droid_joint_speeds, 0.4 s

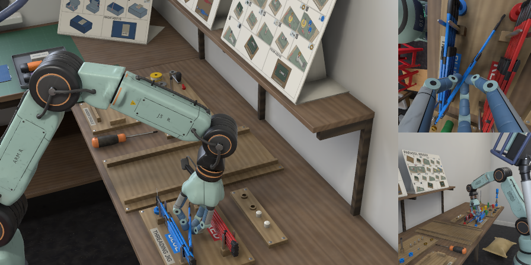R joints 24 12 93 4 78 -5, 403 -164 48, -26 8 -96, 90 -33 -27, 4, tips 0 -14 147, 7 4 148, -7 4 147. Torso joints 25. Base. Camera 73 -1149 952, 29 80 -53, 93 -36 -4

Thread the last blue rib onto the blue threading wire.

[0.00, -0.01, -0.01, 0.00, 0.01, 0.00, 1.00, 0.000, 0.012, -0.008, -0.020, -0.010, -0.012, 0.018, -0.008, -0.013, 0.000, 0.000, 0.000, 0.000]
